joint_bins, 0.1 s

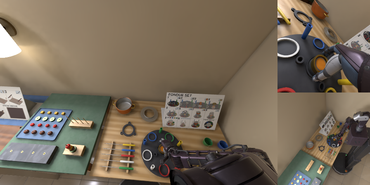R joints -3 56 -66 102 -28 -46 101, 263 -241 52, 0 1 -100, 100 -9 0, 71, tips 13 -4 105, 20 80 105, 5 80 106, -8 34 49, -18 34 44. Torso joints 903. Base. Head -17 47. Camera 126 -27 824, 65 -20 -73, -29 -96 0

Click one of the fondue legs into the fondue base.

128 128 128 128 128 128 128 229 128 128 128 128 128 128 128 128 128 128 128 131 129 128 131 128 128 128 128 128 128
